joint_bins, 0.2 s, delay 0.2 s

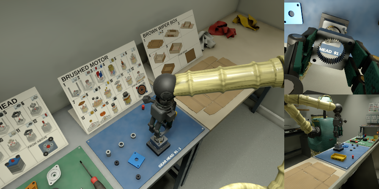R joints 152 39 51 124 -48 -74 44, 533 -125 156, 1 1 -100, 30 -95 0, 56. Torso joints 447. Camera 113 147 890, 61 -28 -74, -40 -92 1

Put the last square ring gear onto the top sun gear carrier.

124 129 127 131 123 132 131 114 129
